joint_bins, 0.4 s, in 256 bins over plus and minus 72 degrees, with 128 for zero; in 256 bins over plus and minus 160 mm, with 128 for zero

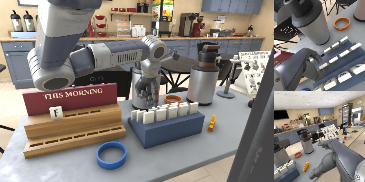R joints 29 -22 46 125 87 -87 -16, 299 -305 1049, 52 62 -58, 85 -45 28, 96, tips 15 -12 123, 21 106 124, 4 106 125, -13 107 122, -28 104 102. L joints 47 43 -92 99 25 -86 84, 445 126 877, -20 -25 -95, -82 -48 31, 30, tips 15 -24 124, 24 -69 126, 6 -69 125, -10 -41 66, -22 -39 60. Torso joints 665. Base. Camera -141 107 1173, 91 14 -39, 16 -99 2

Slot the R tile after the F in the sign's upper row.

128 128 128 128 128 128 128 255 128 128 128 128 128 128 128 128 128 128 128 128 128 128 128 127 128 128 127 127 128 130 80 128 128 128 128 128 128 128 128 128 128 128 128 128 128 128 128 128 128 128
